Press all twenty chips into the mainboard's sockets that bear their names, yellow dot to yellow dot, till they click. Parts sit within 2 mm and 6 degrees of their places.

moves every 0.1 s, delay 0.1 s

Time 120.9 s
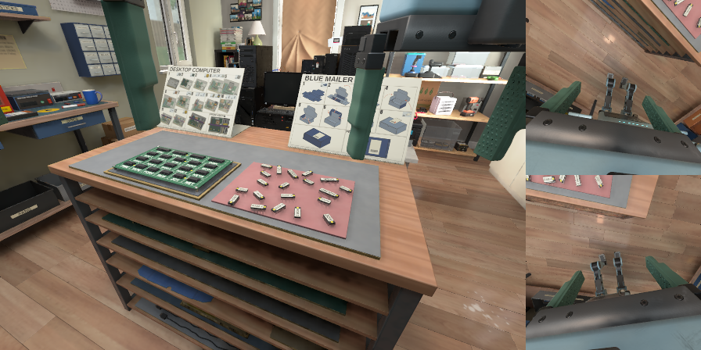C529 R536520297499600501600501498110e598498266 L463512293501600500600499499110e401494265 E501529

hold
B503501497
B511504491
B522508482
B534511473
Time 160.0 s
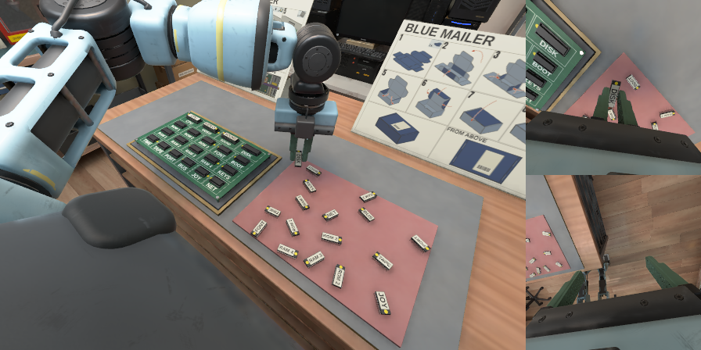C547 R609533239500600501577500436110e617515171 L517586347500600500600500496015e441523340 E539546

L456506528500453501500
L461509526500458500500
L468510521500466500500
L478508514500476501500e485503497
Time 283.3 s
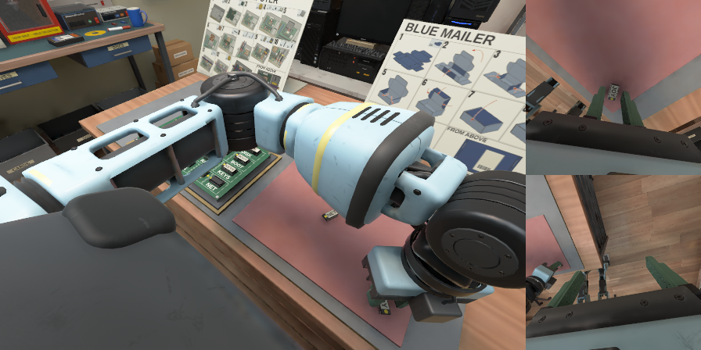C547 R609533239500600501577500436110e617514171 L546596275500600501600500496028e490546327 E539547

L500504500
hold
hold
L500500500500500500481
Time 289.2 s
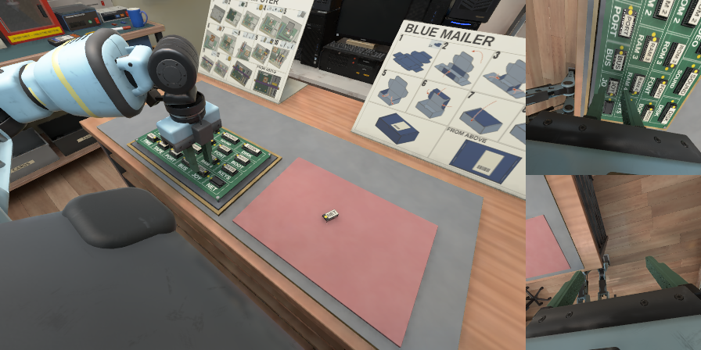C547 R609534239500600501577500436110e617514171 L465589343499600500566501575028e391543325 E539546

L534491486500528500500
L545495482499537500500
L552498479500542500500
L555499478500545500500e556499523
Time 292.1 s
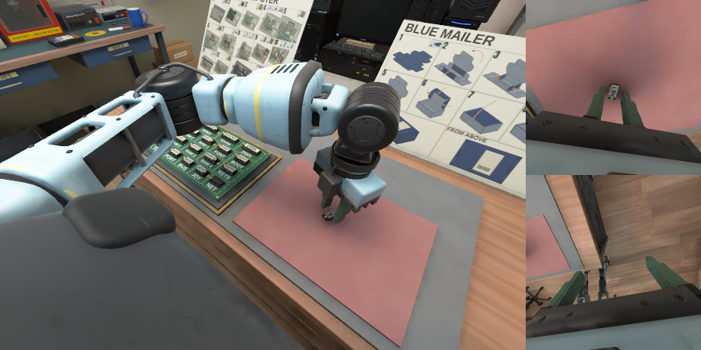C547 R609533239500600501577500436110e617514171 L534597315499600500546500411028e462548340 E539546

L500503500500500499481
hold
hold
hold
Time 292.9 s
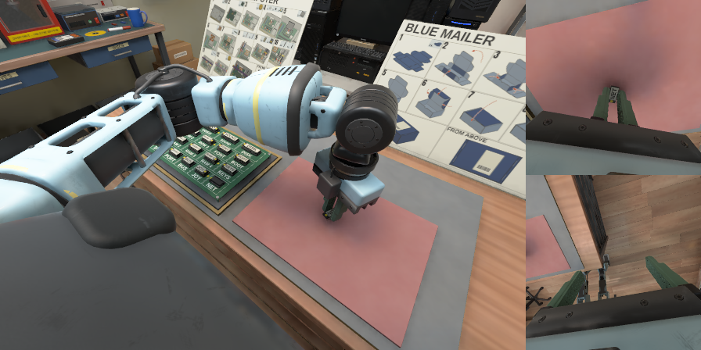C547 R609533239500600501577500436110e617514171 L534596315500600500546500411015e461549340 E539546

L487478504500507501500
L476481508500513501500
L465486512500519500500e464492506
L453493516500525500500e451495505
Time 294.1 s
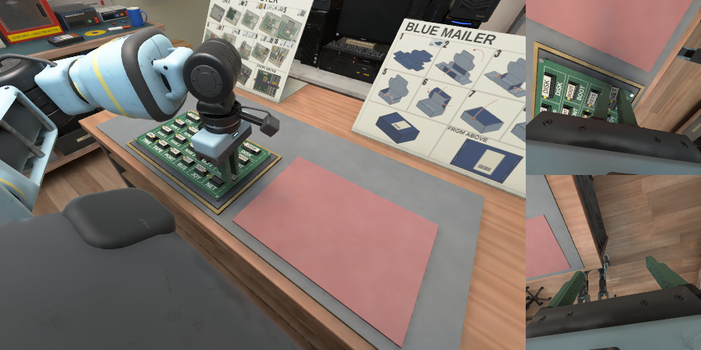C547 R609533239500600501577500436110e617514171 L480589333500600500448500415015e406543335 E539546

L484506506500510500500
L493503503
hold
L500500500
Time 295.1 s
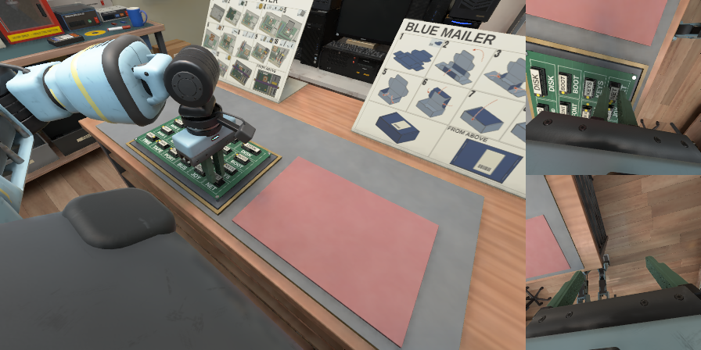C547 R609533239500600501577500436110e617514171 L474591335500600499437499422015e397544330 E539546

L500509500
L500510500
L500510500
L500511500
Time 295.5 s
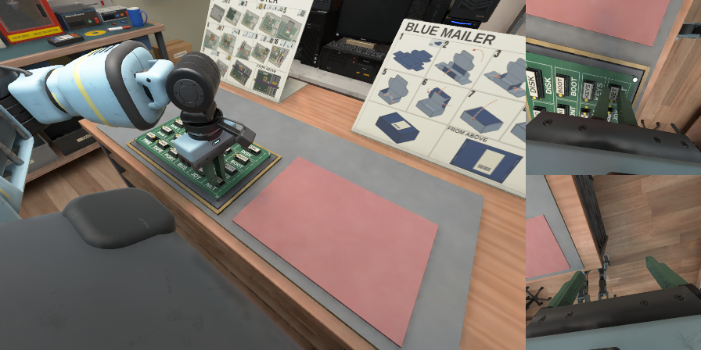C547 R609533239500600501577500436110e617514171 L474593336500600500437500422015e397545330 E539546

L500507500
L500503500
L500501500
L500501500500500500513
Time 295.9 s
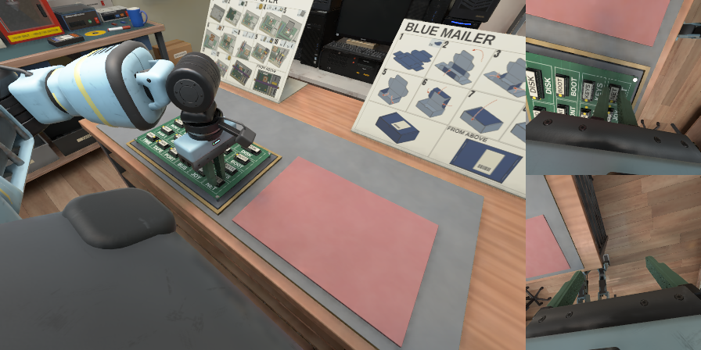C547 R609533239500600501577500436110e617514171 L474593335500600500437500422015e397545330 E539546

L500500500
hold
hold
L500500500
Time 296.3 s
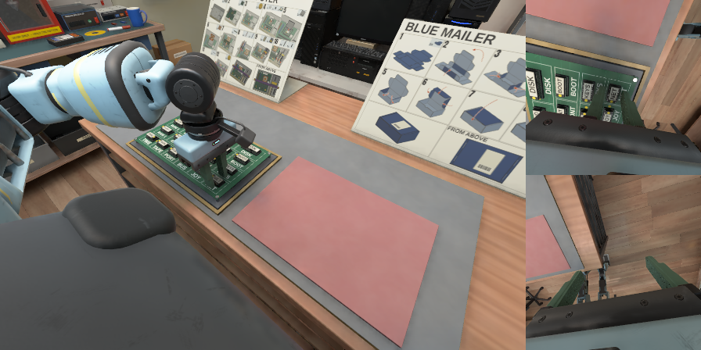C547 R609533239500600501577500436110e617514171 L474593335500600500437500422028e397545330 E539546

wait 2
L500494500
L500486500500500500540
L499476498500500500540
L497469497500500500540
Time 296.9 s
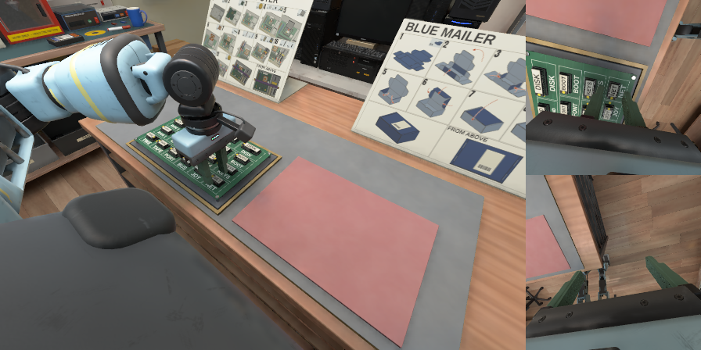C547 R609533239500600501577500436110e617514171 L474589335500600500437500422040e397544330 E539546

L495464495500500500533
L494463494e500488500
L493467492e499488499
L494473492
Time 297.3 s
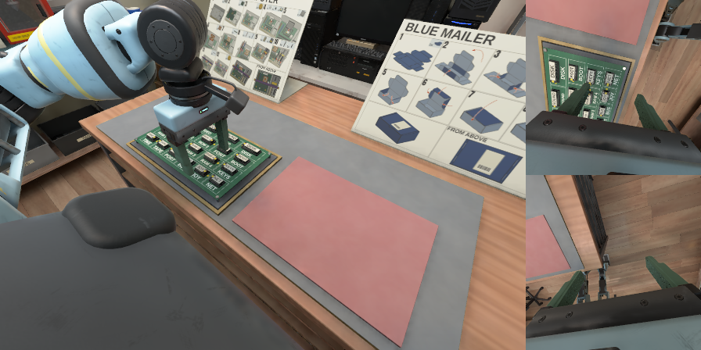C547 R609533239500600501577500436110e617514171 L472574333500600500437500422081e397541330 E539546

L495482494
L497489496
L498495498
hold
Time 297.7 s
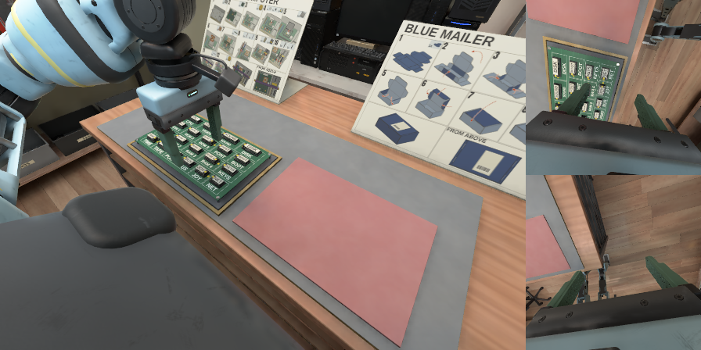C547 R609534239500600501577500436110e617514171 L470568331500600499437500422081e397538330 E539546

hold
L500500500
hold
hold
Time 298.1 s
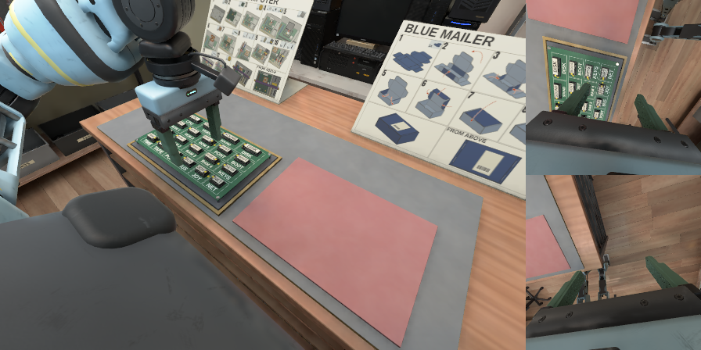C547 R609534239500600501577500436110e617514171 L470567331500600499437500422081e397538330 E539546

hold
hold
hold
hold
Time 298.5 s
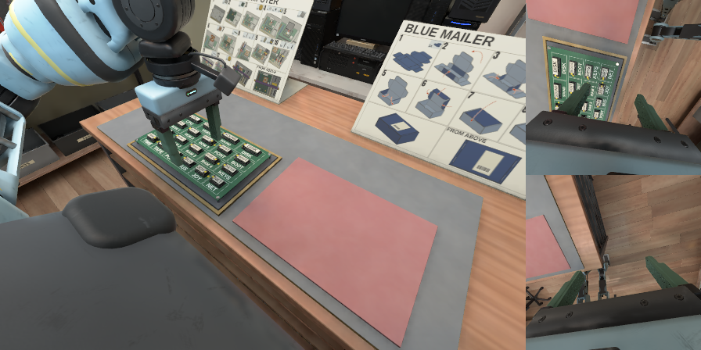C547 R609534239500600501577500436110e617514171 L470567331500600499437500422081e397538330 E539546

done
